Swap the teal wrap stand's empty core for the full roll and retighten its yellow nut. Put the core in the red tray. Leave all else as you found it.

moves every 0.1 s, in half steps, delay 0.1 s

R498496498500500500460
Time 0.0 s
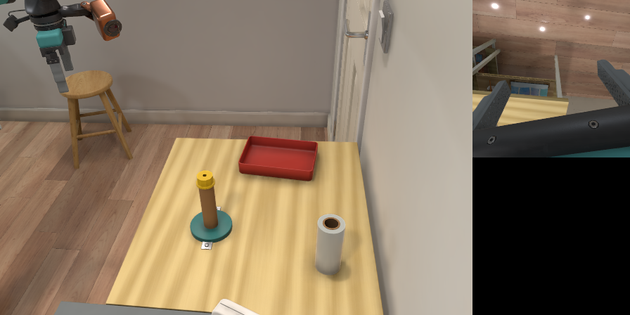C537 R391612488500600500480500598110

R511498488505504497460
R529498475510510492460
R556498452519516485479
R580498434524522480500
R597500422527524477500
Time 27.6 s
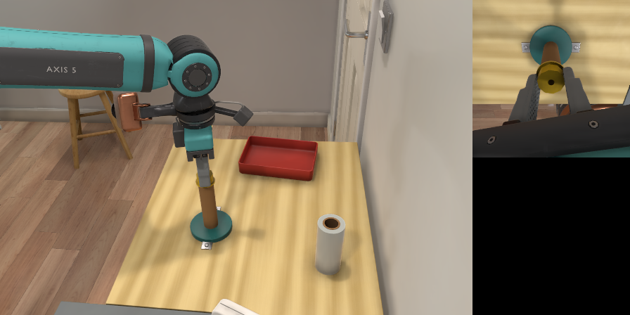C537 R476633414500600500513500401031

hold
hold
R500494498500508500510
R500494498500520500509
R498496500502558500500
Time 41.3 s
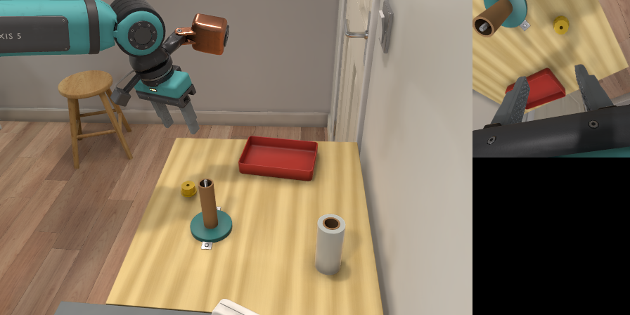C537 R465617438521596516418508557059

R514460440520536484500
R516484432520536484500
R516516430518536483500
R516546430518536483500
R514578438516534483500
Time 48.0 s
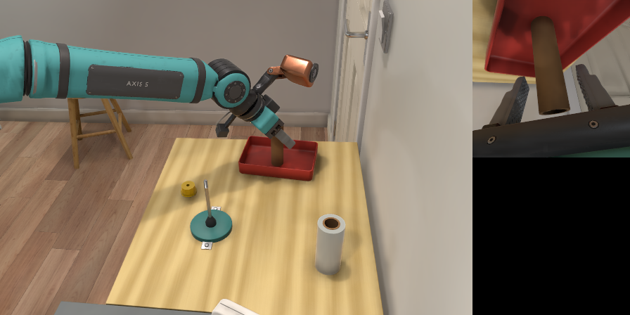C537 R519649469554580528454500589061

hold
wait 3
R485478491
R471458482500500500528
R455434471500504498500
R454426456501508496500
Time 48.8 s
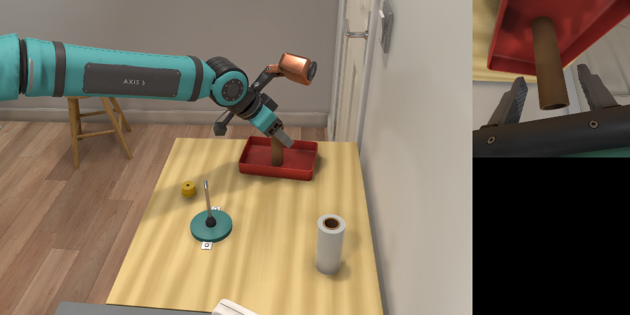C537 R517646468554580528454500589075

R469434429501516496500
R492452396501522494500
R511470374501528494500
R519478363502530492500
R520478359500530492500
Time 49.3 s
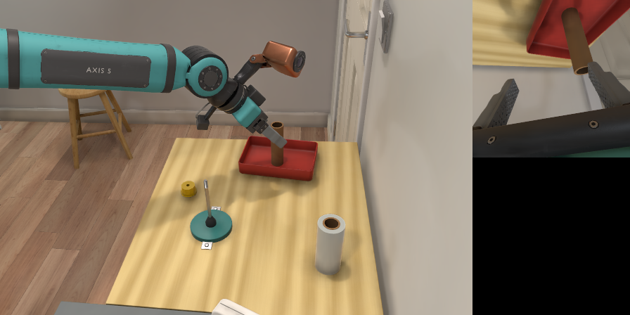C537 R513634450560577522466500594089

R520480357500530492500
R522480358500530492500
R522480358500530492500
R522482360500528492500
R522480360502528492500
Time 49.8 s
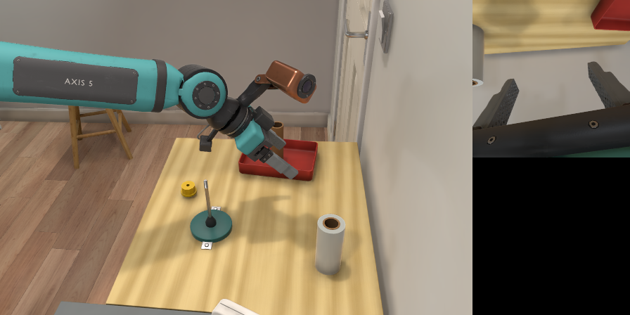C537 R518630419568573508488501599089

R523482362502528492500
R525490373500528492500
R531504404499524494500
R533516439499520496500
R524516472
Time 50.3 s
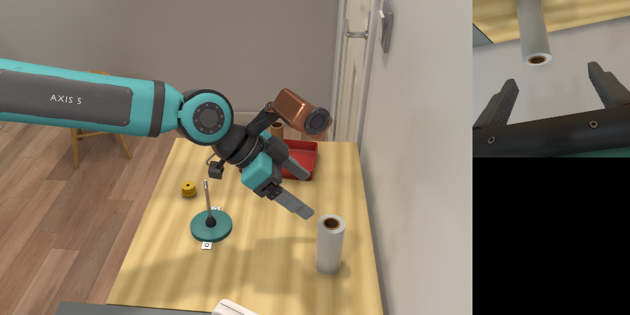C537 R524628391572569494509500600089

R510508490498506498500
R500496498
hold
hold
hold
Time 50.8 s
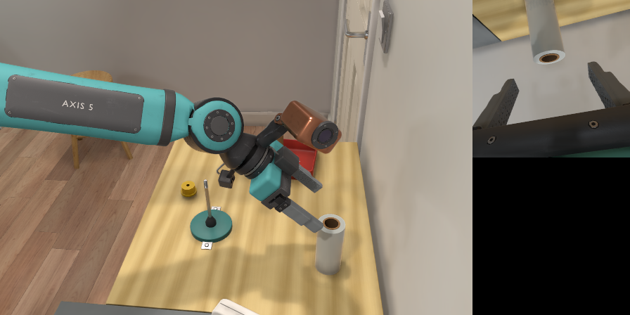C537 R527630387573568490514500599089

hold
R498498502
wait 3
R504514499
R513532496
R524556494
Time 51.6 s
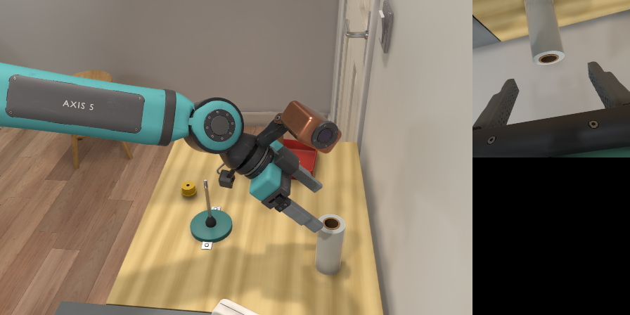C537 R527631387573568490514500599089

R530568494500500500484
R534564493
R536554493
R534540494
R529530496
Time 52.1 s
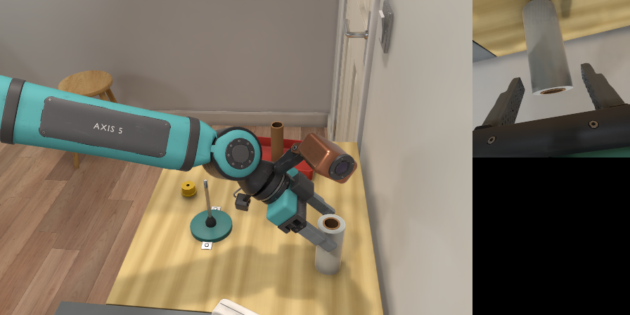C537 R534644386572568490514500599073

R519516498
hold
hold
R498496500500500500471
hold
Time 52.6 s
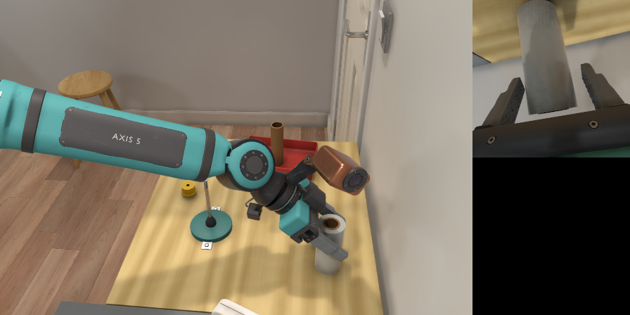C537 R538649386572568490514500599073

hold
hold
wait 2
R498472502500498500500
R495444503500494500500
R486404507500486500500
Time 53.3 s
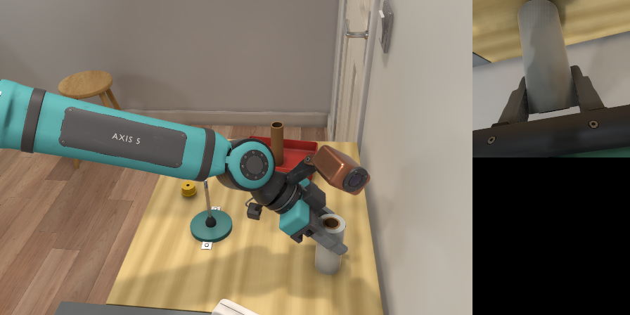C537 R538648386572568490514500599047

R473384513500480500500
R454378526500476498500
R435386538500474498500
R415406548500474498500
R399426555502476500500
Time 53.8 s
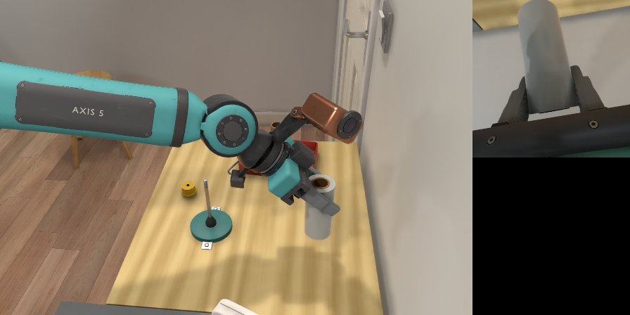C537 R531625390573568500499500600047

R388448561502478500500
R381464564500478502500
R379476566500478500500
R377484565500480500500
R379486564502480500500
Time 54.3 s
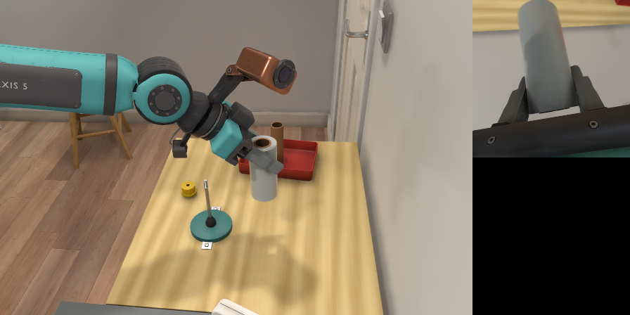C537 R507614403572568513482500598047

R384488560502482502500
R404490550502484502500
R427492538500488502500
R459496520
R482496509
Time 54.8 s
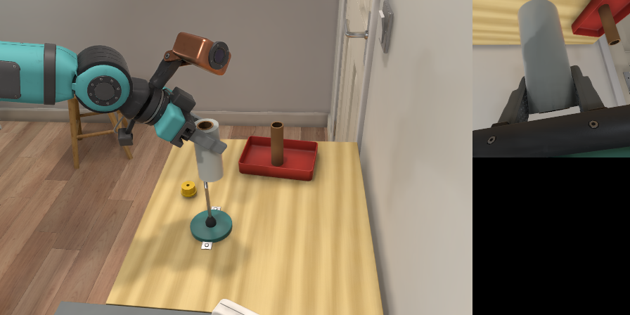C537 R484612415570568523469500595047

hold
hold
hold
R496514499
R496534499
R498552500
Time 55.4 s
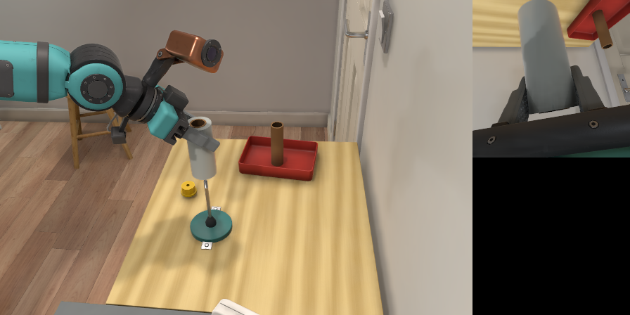C537 R481612416569568523468500595047

R498562498
R498578498
R498594498
R498598500
R498590500
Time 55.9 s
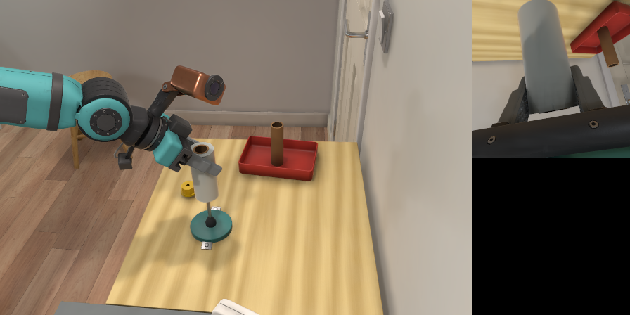C537 R481628416569568523468500595047

R498572500
R498556500
R498536500
R496524499
R498512500
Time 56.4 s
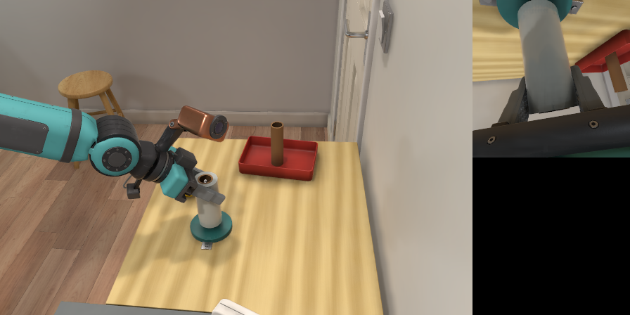C537 R482644416569568523468500595047

hold
R498498500
hold
hold
R498498500500500500527
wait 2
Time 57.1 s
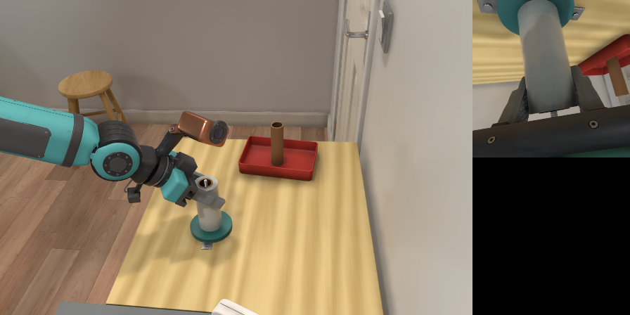C537 R481646416569568523468500595048

hold
hold
hold
R483482493
R466466487500498500496
R443442480498496502500
